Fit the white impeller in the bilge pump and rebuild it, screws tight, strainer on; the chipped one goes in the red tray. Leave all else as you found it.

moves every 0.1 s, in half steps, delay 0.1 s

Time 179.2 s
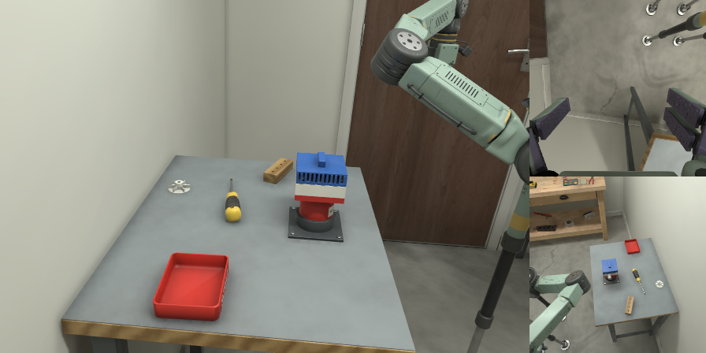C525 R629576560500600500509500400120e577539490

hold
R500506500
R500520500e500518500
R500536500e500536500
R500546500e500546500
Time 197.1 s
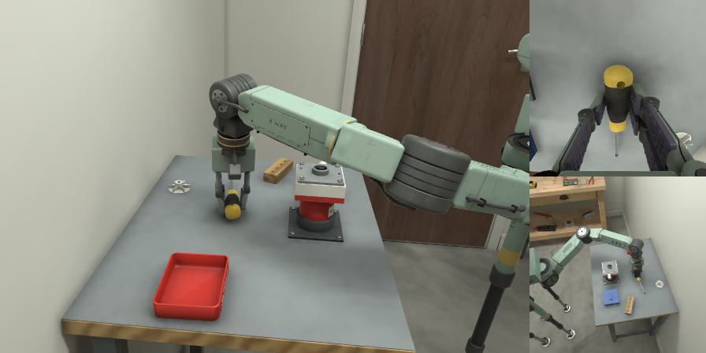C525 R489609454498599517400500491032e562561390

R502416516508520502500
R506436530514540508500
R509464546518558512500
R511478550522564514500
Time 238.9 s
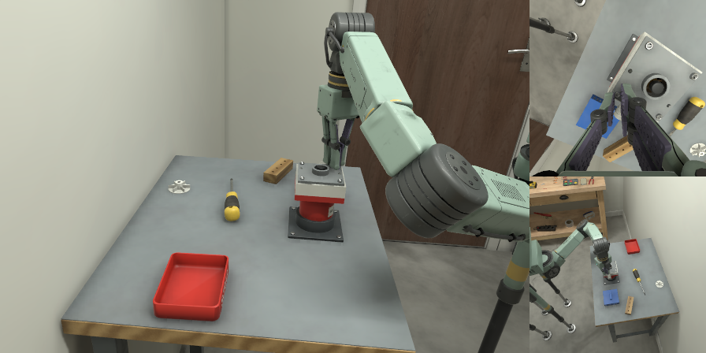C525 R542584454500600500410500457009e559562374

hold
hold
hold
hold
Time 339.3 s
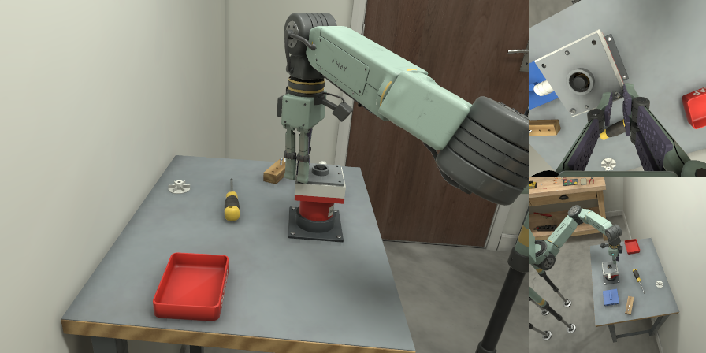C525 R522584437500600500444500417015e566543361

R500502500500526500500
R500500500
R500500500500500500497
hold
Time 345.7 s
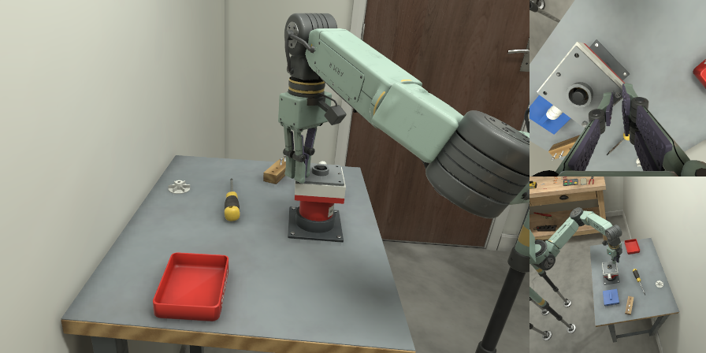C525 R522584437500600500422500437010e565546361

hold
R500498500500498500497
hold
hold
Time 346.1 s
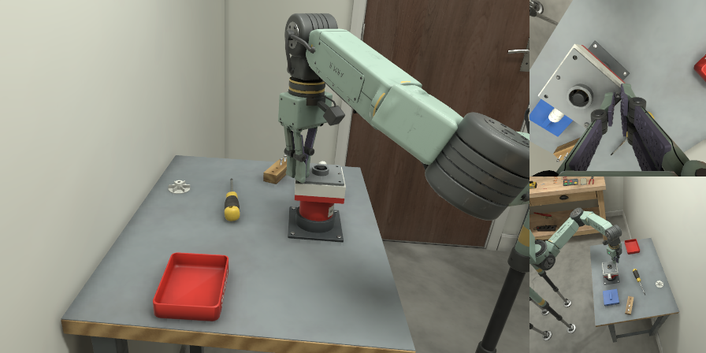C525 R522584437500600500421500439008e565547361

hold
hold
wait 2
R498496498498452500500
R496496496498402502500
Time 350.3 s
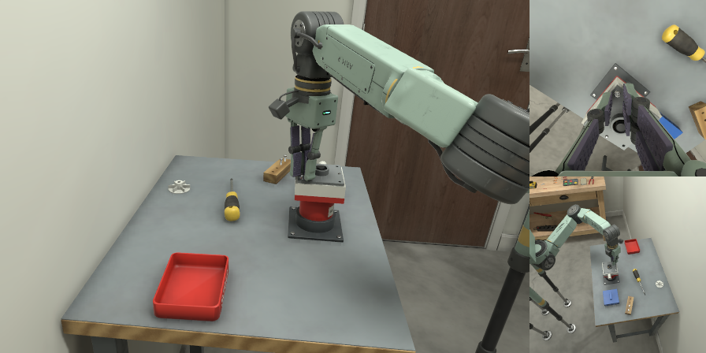C525 R525584436500600499464501593015e568542360

R500500492500620500500e506494496
R498502494500620498500e504498496
R498500496500620498500e504496498
R496500496500620498500e500504498
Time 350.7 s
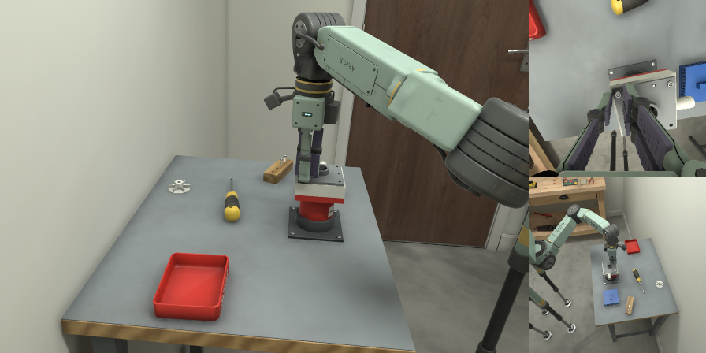C525 R525584435500600500539500592015e569542359

R494500496500618500500e500498500
R494500498500620500500e500500500
R494500498500622500500e500496502
R494500500500618498500e498500502
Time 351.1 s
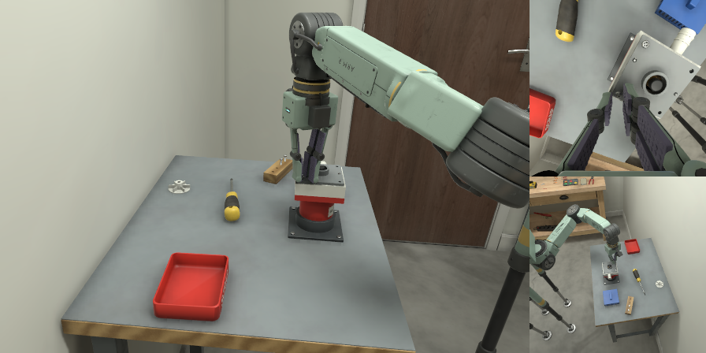C525 R524584434500600500596500527015e569542359

R494500500500618498500e498496504
R494500502500622500500
R494498504500622500500e498498504
R496500506500622500500
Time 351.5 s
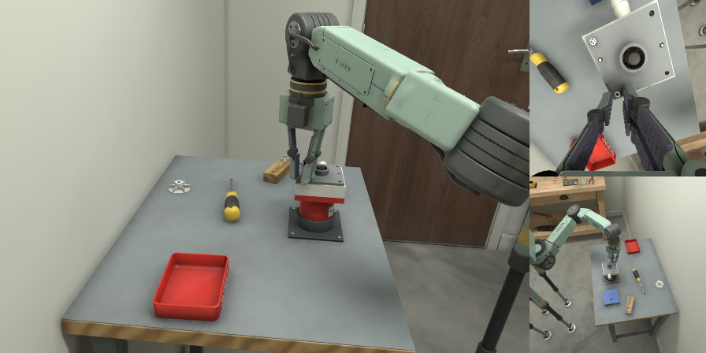C525 R522584434500600499582500443015e568543359

R498500506500620500500e498494504
R498500506500618498500e496498504
R500500506500620500500e500490504
R500500508500620500500e498498504
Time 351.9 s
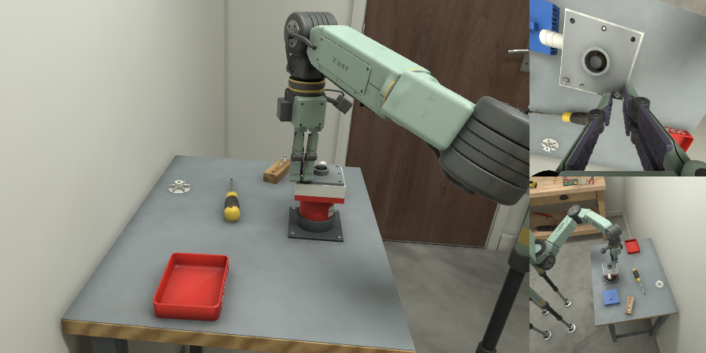C525 R522583436500600500496500400015e567542360

R502500506500620500500e490518504
R504502506500614498493
R502502502500570498500
R502500500500526500500
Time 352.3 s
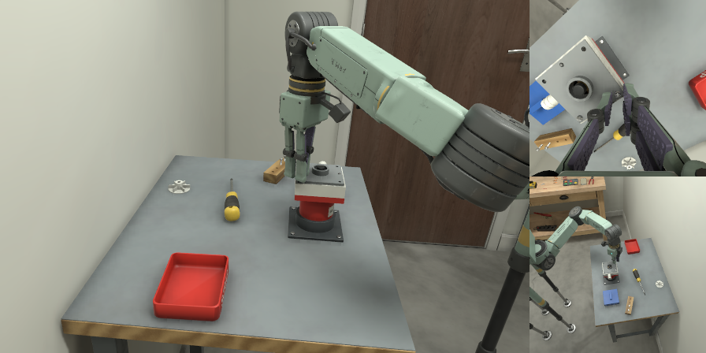C525 R522584437500600500428500430015e565545361

hold
R500500500500500500497
hold
hold
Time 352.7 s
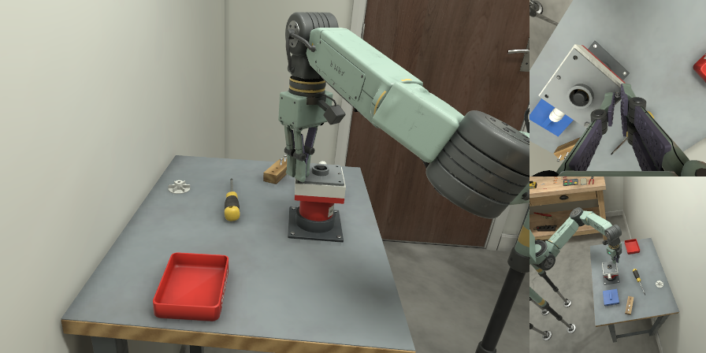C525 R522584437500600500420500439008e565546361

hold
hold
hold
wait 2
R498500498500450500500
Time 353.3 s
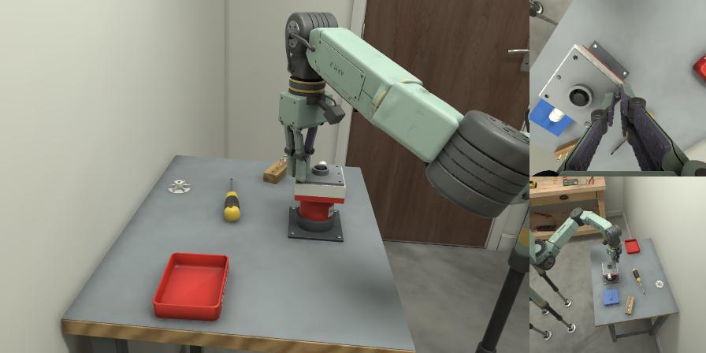C525 R522584437500600500421500439008e565546361

R496500494500400500500
R496500494500380500500
R498500494498380500500e522454498
R500498494498380502500
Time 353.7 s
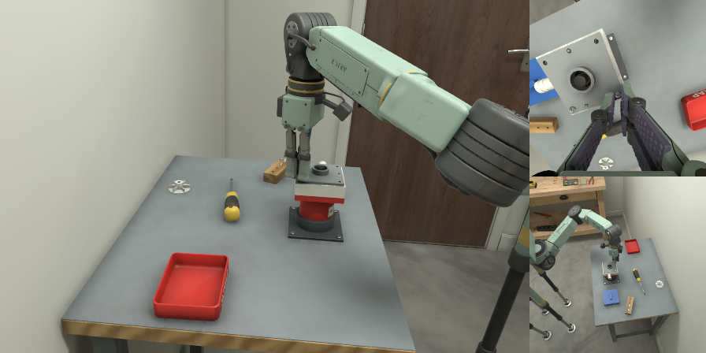C525 R522584436500600500467500406008e567542361

R502498494500378502500
R502498494500380500500e514480496
R504498494500378500500e508488498
R504498496500382500500e502502496
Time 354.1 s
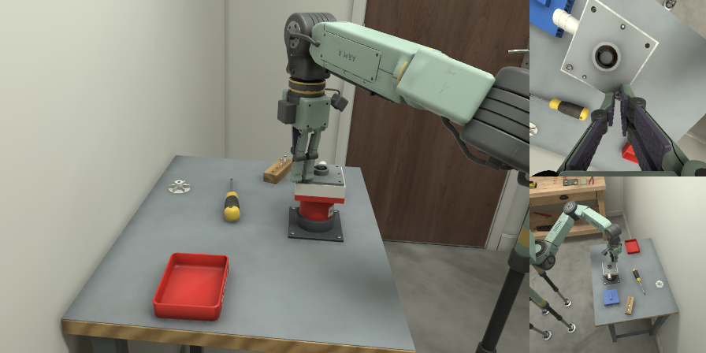C525 R522584435500600500561500421008e572533360

R506498496500380502500e506496496
R506498498500378502500e502502498
R506496500500380500500e500500500
R506496502500380500500e500502498
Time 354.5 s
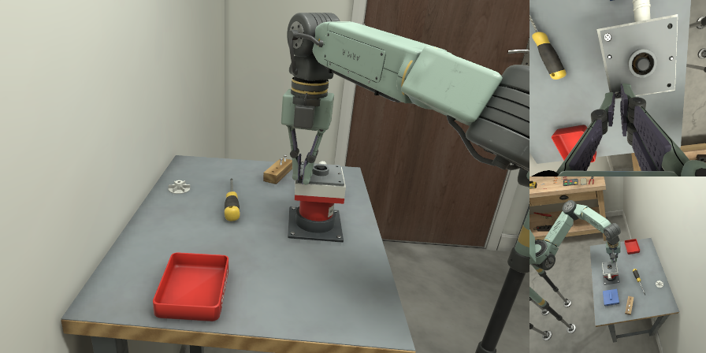C525 R523584434500600500600500498008e572534359

R506496502500380500500e498502500
R504496504500382500500e500498502
R504496504500380502500e500496502
R502496506500378502500e502492504
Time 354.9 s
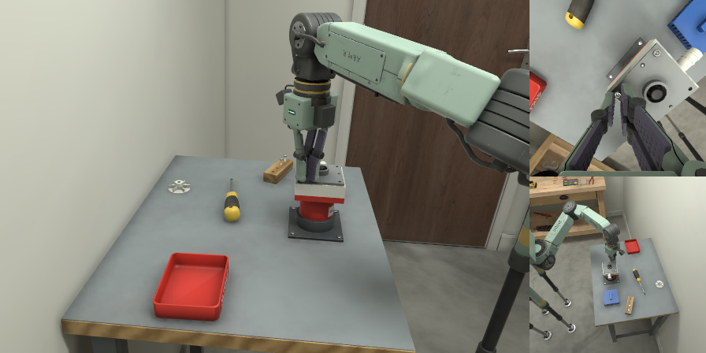C525 R524584435501600500573500568008e572534359

R500496506500380502500e496500504
R500496506500378502500e498498504
R498500506500378500500e494502504
R498502506500380500500e494504504
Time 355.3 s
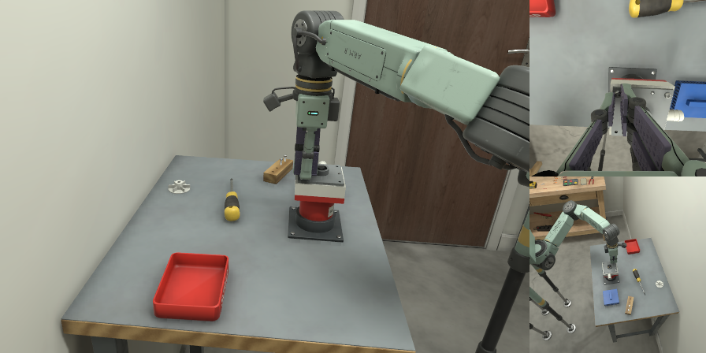C525 R525583436500600500493500600008e572533360

R496500506500378500500e496500504
R496500504500380502500e494506504
R496500504500382502500e498498504
R494500502500380500500
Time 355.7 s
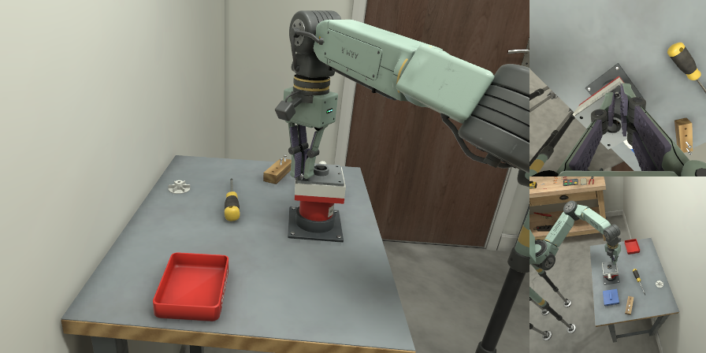C525 R524583437500600500412500548008e571533361

R494500500500386500500e508474508
R496498500500428500500
R498500500500474500500
R500500500
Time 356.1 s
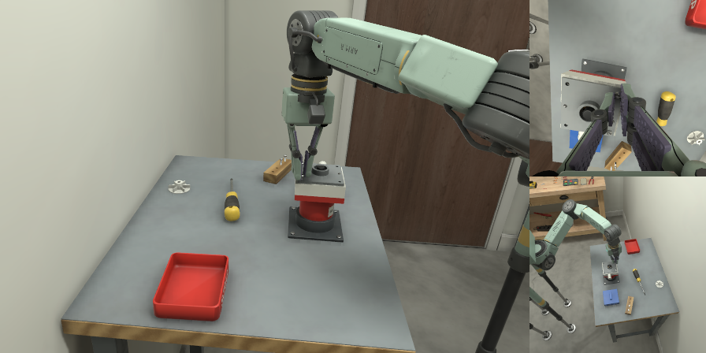C525 R523583437500600500401500486008e572530362

hold
R500496500
R500480500
R500460500
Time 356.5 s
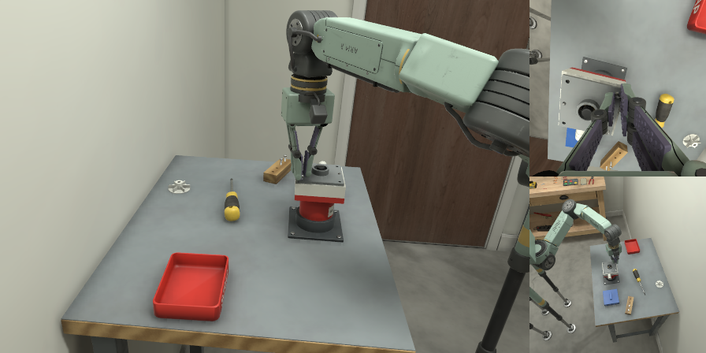C525 R523582437500600499401500485008e572529362

R500440502500504500500e502484510
R500434508500512500500
R496450530500546500500
R493474552500582500500
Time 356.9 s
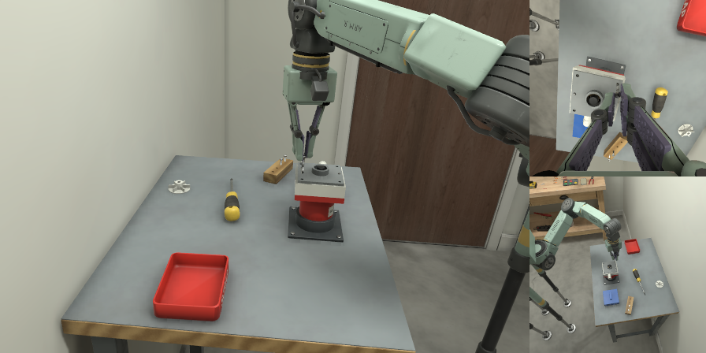C525 R523570438500600500400500493008e571526366

R489494564500600500500
R489502566500602500500
R491504568500606500500e445538553
R491504566500606500500
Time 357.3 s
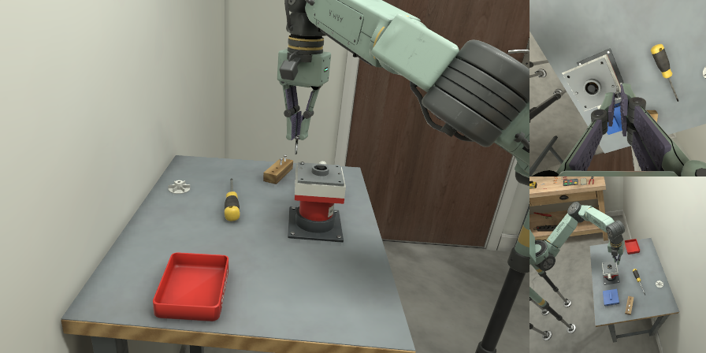C525 R521568450500600500415500553008e563530374

R491506566500608500500
R491508564500606500500
R493516562500606500500e475508552
R491526560500606500500e481508544
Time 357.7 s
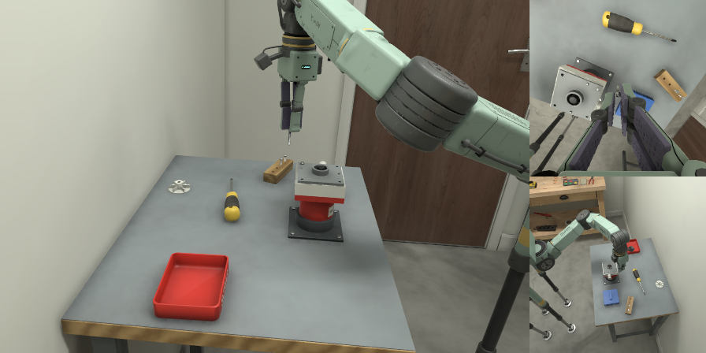C525 R519569464500600500478500598008e553537386

R491530556502606500500
R491534556502608500500e481518542
R491536556500606500500e485510544
R493534556500606502500e483516548
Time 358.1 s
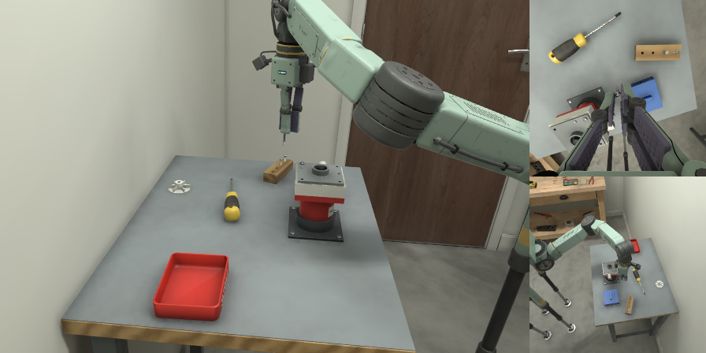C525 R517577478501600500562500578008e548540399

R493534556502606500500e483528544
R493536556502606500500e489510546
R491536556500606500500e493506546
R493534554500604502500
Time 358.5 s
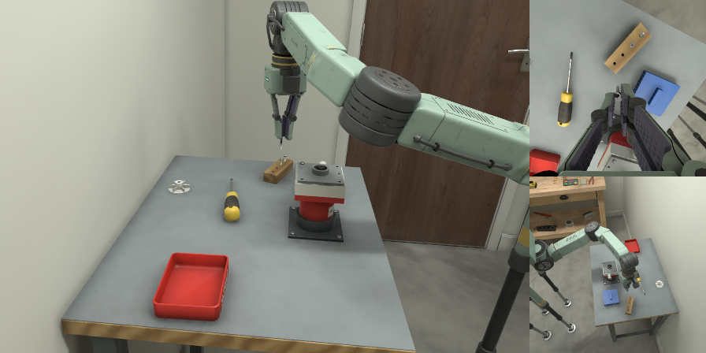C525 R515585491500600500599500512008e545543409

R493544548502592500500
R493552538502574500500
R496550520500542500500
R500540508
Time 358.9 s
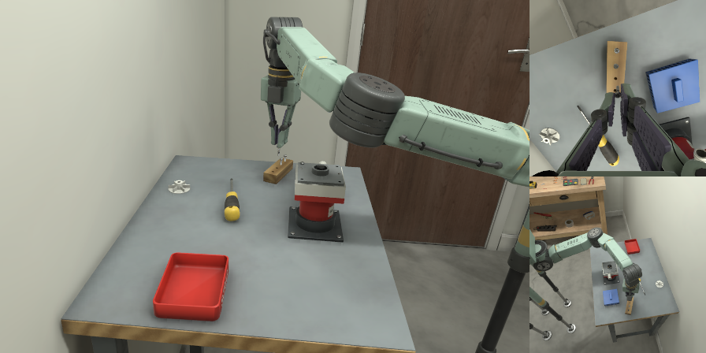C525 R514593499500600500590500456008e543548416

R500522500
R500508498502500500500
hold
hold
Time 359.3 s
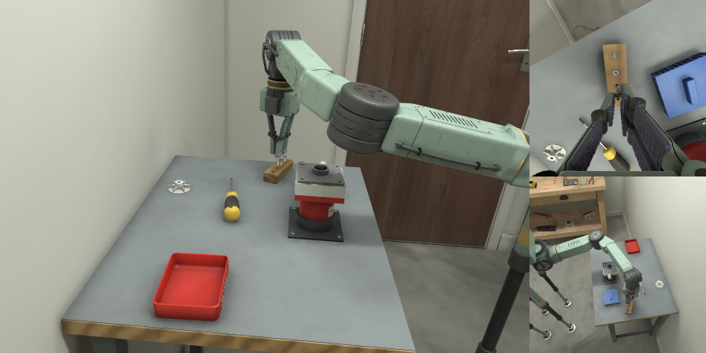C525 R514598500500600500587500450008e543551415

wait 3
R500502500
R498504500
R498506500
R500506500
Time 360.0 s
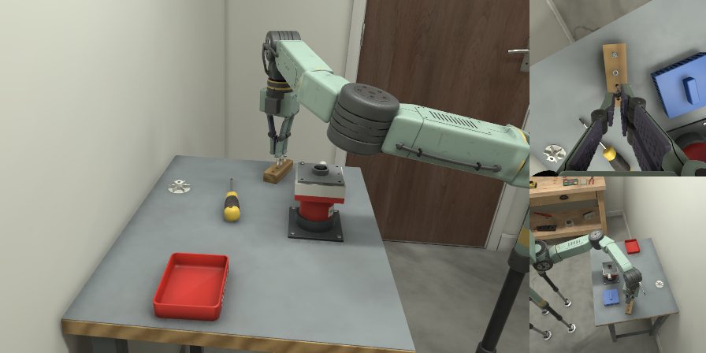C525 R514599500500600500587500450008e543552415

R500508500
R500508500
R500510500
R500510500
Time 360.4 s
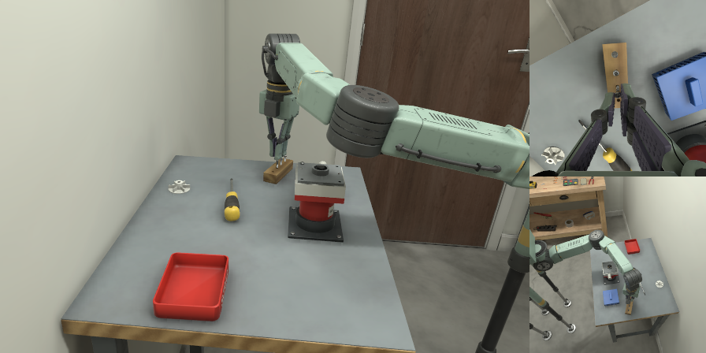C525 R514601500500600500587500450008e543553415

R500510500
R500510500
R500512500
R500512500
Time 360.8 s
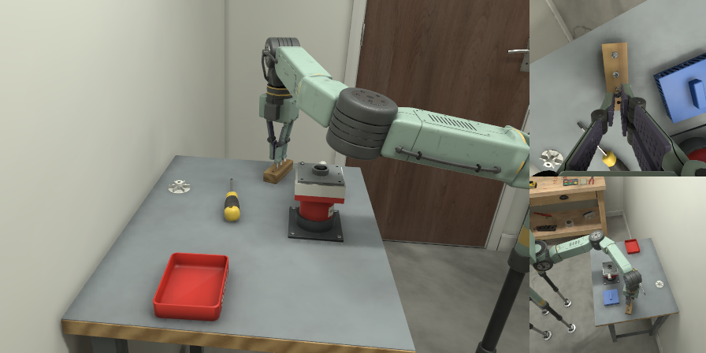C525 R514603500500600500587500450008e542554415

R500510500
R500510500
R500508500
hold
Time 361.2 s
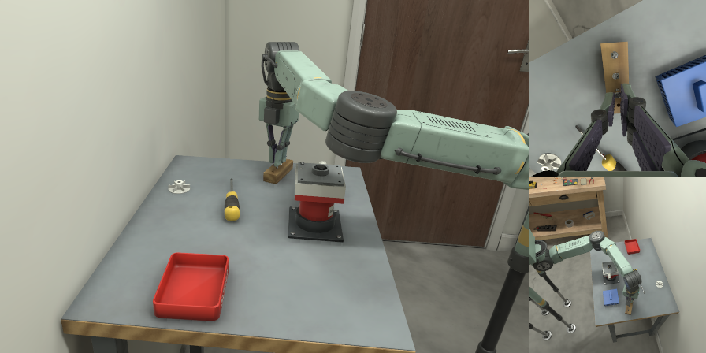C525 R514605500500600500587500450008e542555415

hold
R500500502500500500507
hold
hold
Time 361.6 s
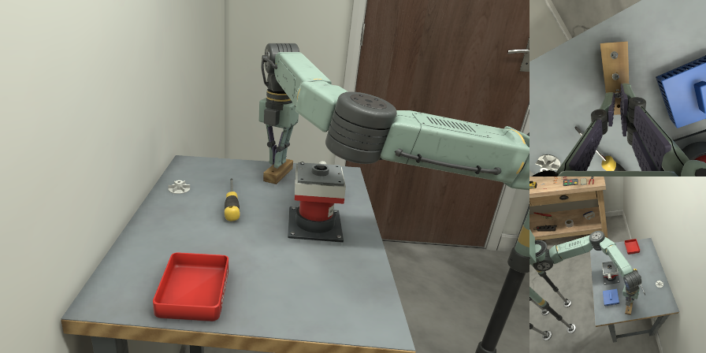C525 R514605500500600500587500450010e542555415

hold
R500496498
R500480498500502500500
R502458492500508500500
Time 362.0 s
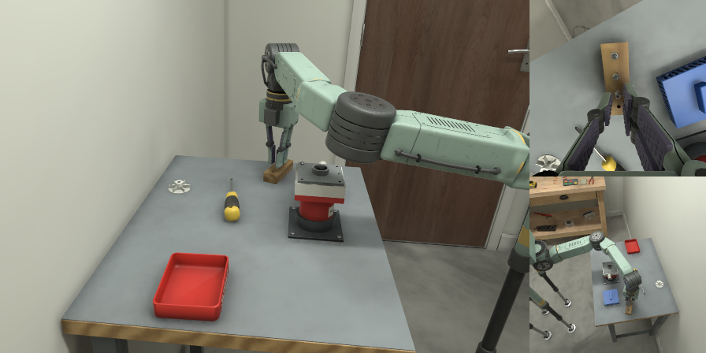C525 R514605500500600500587500450015e542554415

R508440468500534500500
R515428440500562500500
R521424420500580500500e521450424
R523424408498594500500e525452418
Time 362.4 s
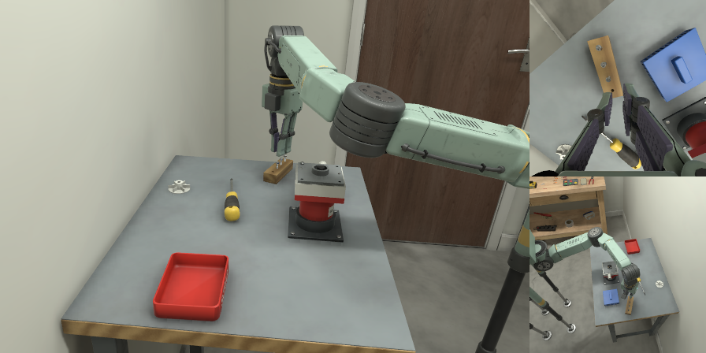C525 R516591491500600501567500426015e545546405

R528430396498602500500e531458410
R528446394498602498500e537470407
R530464386498600498500e542486401
R530484386498596498500e548492399
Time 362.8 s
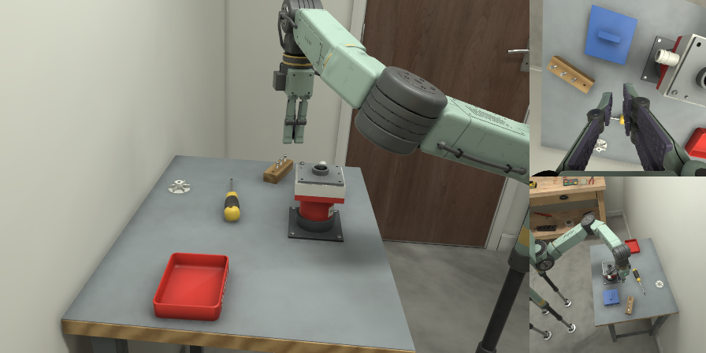C525 R521579473499600500509500400015e550540390

R521512414498570498500e537504423
R515532444498546498500e527508446
R506540474498522498500e518498470
R502532492e510494488
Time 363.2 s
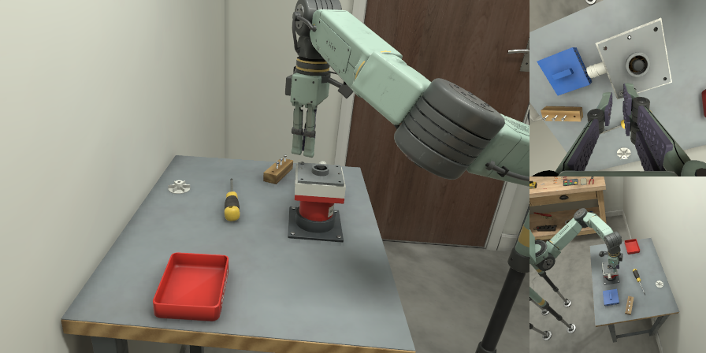C525 R526581453499600500454500411015e559540371

R500518500e502498498
R500506500500500500500
hold
R500500500500500500485
